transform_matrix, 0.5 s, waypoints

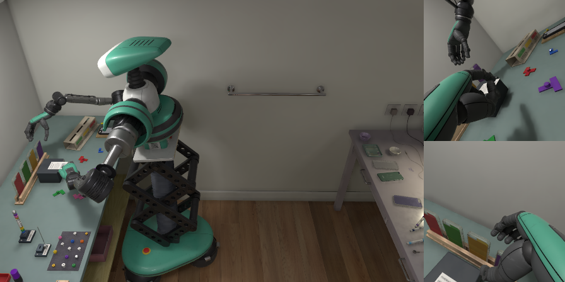R 569 -2 184, -2 50 -86, 98 20 9, 54, tips 15 13 124, 21 81 125, 4 82 126, -13 82 121, -27 84 109. L 370 141 75, 29 -40 -87, -50 71 -49, 0, tips 33 -78 94, 29 -110 121, 5 -40 64, -10 -37 58, -22 -37 54. Base. Camera -359 1431 1322, 4 -79 -61, -100 -5 0
right matrix: -0.219 0.975 -0.019 0.569 0.841 0.199 0.503 -0.002 0.494 0.094 -0.864 0.184; gripper: 0.054; thumb: 0.015 0.013 0.124; index: 0.021 0.081 0.125; middle: 0.004 0.082 0.126; ring: -0.013 0.082 0.121; little: -0.027 0.084 0.109
left matrix: -0.817 -0.501 0.285 0.370 -0.576 0.712 -0.401 0.141 -0.002 -0.493 -0.870 0.075; gripper: 0.000; thumb: 0.033 -0.078 0.094; index: 0.029 -0.110 0.121; middle: 0.005 -0.040 0.064; ring: -0.010 -0.037 0.058; little: -0.022 -0.037 0.054
base: 0.000 0.000 0.000

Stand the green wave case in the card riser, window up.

right matrix: -0.220 0.975 -0.019 0.568 0.844 0.200 0.498 0.003 0.489 0.093 -0.867 0.184; ring: -0.013 0.083 0.121
left matrix: -0.817 -0.501 0.286 0.369 -0.577 0.709 -0.406 0.145 0.000 -0.497 -0.868 0.074; thumb: 0.033 -0.078 0.095; index: 0.029 -0.109 0.122; little: -0.022 -0.037 0.055
base: -0.009 0.083 0.000
